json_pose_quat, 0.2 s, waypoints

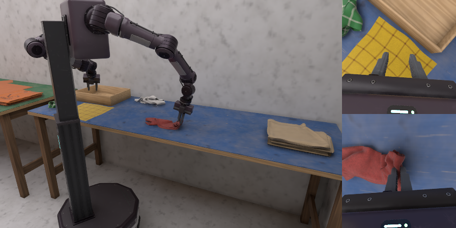R 496 -201 38, -15 18 -97, 62 -75 -23, 6. L 130 421 156, 8 46 -88, 94 -32 -8, 43. Base. Camera -232 -1310 576, 48 81 -35, 86 -51 0
{"right": {"position": [0.496, -0.201, 0.038], "rotation": [0.109, -0.935, -0.335, 0.040], "gripper": 0.006}, "left": {"position": [0.130, 0.421, 0.156], "rotation": [0.172, -0.794, -0.557, -0.170], "gripper": 0.043}, "base": [0.000, 0.000, 0.000]}

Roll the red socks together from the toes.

{"right": {"position": [0.490, -0.192, 0.045], "rotation": [0.001, -0.941, -0.337, 0.000], "gripper": 0.004}, "left": {"position": [0.129, 0.421, 0.156], "rotation": [0.171, -0.795, -0.557, -0.171]}}
